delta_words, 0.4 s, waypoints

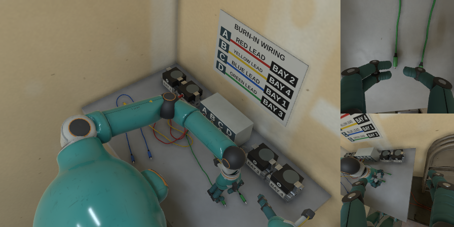R 296 847 405, 29 68 68, 75 28 -60, 126, tips 0 -75 146, 12 74 147, -12 74 147. L 193 1102 615, 0 100 2, 90 -1 43, 21, tips 0 20 130, 12 -19 131, -12 -18 131. Base. Camera 1148, 0 74 67, 100 0 0

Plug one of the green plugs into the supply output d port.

R right 0t500500500i500500500m500500500 L left 6 down 49 away 3 cw 1 open 3t500502500i500499500m500499500
